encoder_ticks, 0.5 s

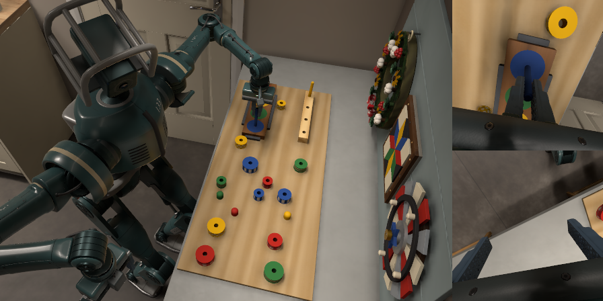R joints 28 106 -9 125 -67 98 -148, 291 -389 240, 0 0 -100, 0 100 0, 110. L joints 91 100 -91 129 90 -90 133, 288 410 110, 0 0 -100, -97 -25 0, 11. Torso joints 343. Base. Camera 660 -532 1121, -30 56 -78, 88 48 0
2370,3250,1945,3470,1285,3162,358,110,3087,3186,1009,3514,3072,1022,3563,11,343,0,0,2048

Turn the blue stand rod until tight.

2372,3250,1940,3471,1284,3160,358,110,3136,3186,963,3515,3065,1015,3222,0,344,0,0,2048
